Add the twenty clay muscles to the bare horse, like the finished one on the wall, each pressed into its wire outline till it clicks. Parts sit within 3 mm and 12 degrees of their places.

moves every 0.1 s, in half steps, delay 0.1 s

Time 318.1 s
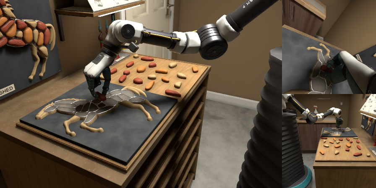C529 R460594429500600500421500439005t515533624i515562625m506545563r490542556l478542551e557555450

R499496497500506500500
R493494495500514500500
R488494493500522500500
R483494494500528500500
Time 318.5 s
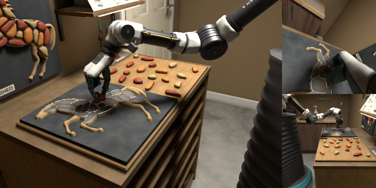C529 R459594429500600500419500442005t515533624i516562625m506545563r490542556l478542551e557556449

R478496491500538500500
R472494489500544500500
R468496488502550501500
R466498489502552501500
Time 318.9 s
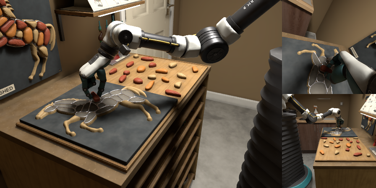C529 R455594428500600499408500462005t515533624i516562625m506545563r490542556l478542551e555557443

R470500488502550501500
R473500492500544500500
R479502492500534500500
R485504494502526501500
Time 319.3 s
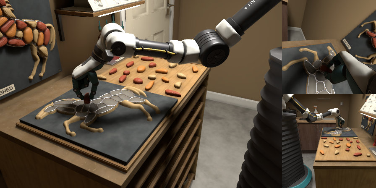C529 R448594426500600500400500493005t515533624i516562625m506545563r490542556l478542551e552556433

R491504496501518503500
R497504497502510501500
R500502500
R503500499500502500500
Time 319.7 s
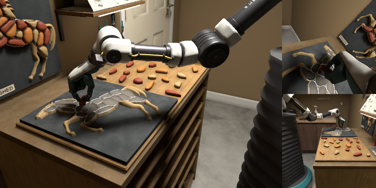C529 R446596425500600500400500507005t515533624i516562625m506545563r490542556l478542551e550554429

R503500499
hold
hold
hold
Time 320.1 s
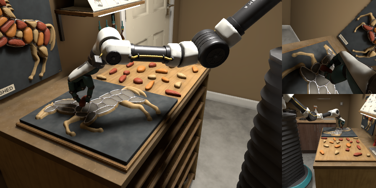C529 R446597425500600500400500508005t515533624i516562625m506545563r490542556l478542551e550554428

R506502507
R510510513
R510522513t502510497
R506526507
R506524502
